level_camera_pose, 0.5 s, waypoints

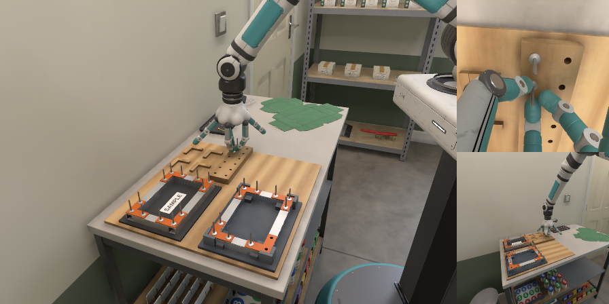R 2 509 929, 0 100 0, 28 0 -96, 12, tips 0 -14 146, 113 -36 129, 8 11 147, -8 11 147, -113 -36 130. Base. Camera 560, -1 50 87, 100 3 0
R501627482500600500528500404012t500500500i500500500m500500500r500500500l500500500 B500500500

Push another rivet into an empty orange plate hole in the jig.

R500627483500600500528500404000t500510501m494491503r506491503
